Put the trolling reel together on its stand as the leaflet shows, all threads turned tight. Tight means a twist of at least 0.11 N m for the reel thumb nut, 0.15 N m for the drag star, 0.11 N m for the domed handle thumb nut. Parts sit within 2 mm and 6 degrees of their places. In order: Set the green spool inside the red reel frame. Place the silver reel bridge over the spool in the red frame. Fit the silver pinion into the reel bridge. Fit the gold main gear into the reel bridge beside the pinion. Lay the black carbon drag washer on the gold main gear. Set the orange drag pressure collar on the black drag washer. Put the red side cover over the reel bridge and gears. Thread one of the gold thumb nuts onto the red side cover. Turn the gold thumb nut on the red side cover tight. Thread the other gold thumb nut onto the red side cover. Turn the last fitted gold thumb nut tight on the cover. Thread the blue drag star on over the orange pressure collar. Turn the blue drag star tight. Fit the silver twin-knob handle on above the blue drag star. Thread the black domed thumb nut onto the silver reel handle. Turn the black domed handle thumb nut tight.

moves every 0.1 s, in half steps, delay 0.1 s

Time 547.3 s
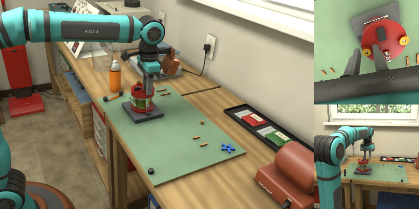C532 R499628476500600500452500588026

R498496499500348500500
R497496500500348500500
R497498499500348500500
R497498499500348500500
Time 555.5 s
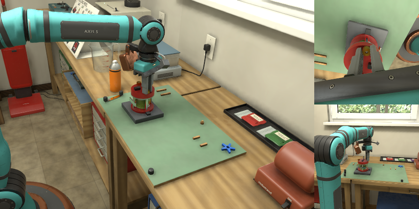C532 R499628476500600500443500418016

R497498500500606500500
R497498500500634500500
R497498500500646500500
R498498499500650500500
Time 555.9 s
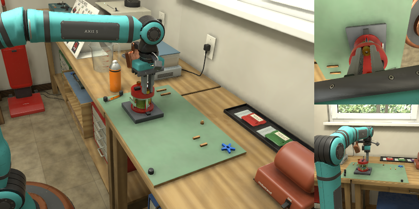C532 R499628477500600500410500457016

R498498499500652500500
R498498500500652500500
R498498500500652500500
R498498499500652500500
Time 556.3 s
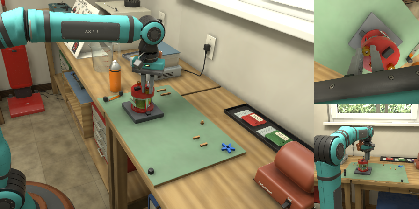C532 R499628477500600500407500536016

R497498499500652500500
R497498500500652500500
R497498500498652499500
R497498501498652499500
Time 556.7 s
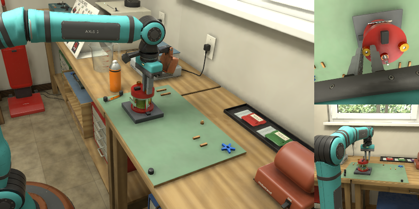C532 R499628476500600500452500588016

R496498499500652500500
R496498500500652500500
R496498500500652500500
R496498499500654500500
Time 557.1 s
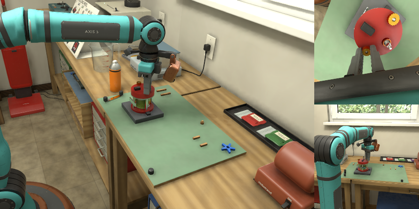C532 R499628476500600500540500591016

R497498499500654500500
R497498500500652500500
R497498500500652500500
R497498501500652500500
